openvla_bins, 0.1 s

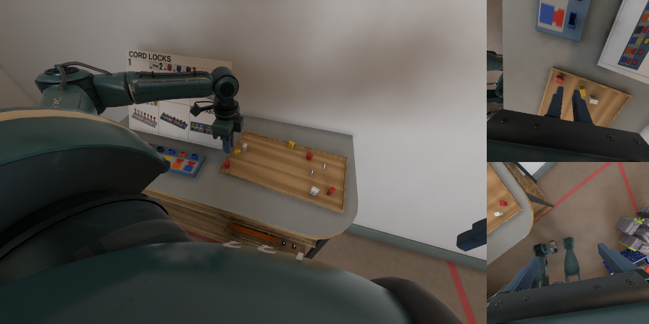R 336 129 219, 0 67 74, 77 47 -43, 110. L -46 -49 615, 0 68 74, 27 -71 65, 19. Base. Head 40 48. Camera 1281, 0 -67 -74

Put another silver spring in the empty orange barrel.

128 128 128 128 128 128 255 149 131 125 128 128 128 43 128 128 128 128 128
